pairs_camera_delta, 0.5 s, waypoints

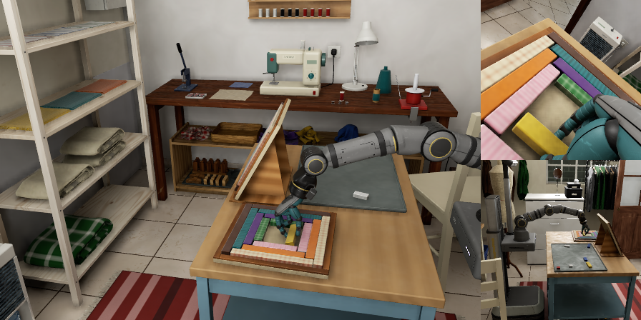R 142 204 1196, 27 95 19, -92 19 36, 11, tips 13 23 104, 13 55 105, 6 38 53. Base. Camera 702, -3 -91 -40

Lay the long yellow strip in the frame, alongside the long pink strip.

position x=+0 y=+0 z=+0 grip=+6 thumb thumb_x=+0 thumb_y=-4 thumb_z=+0 index index_x=+0 index_y=+4 index_z=+0 middle middle_x=+0 middle_y=+0 middle_z=+1 | base forward=+0 left=+0 turn_left=+0.0
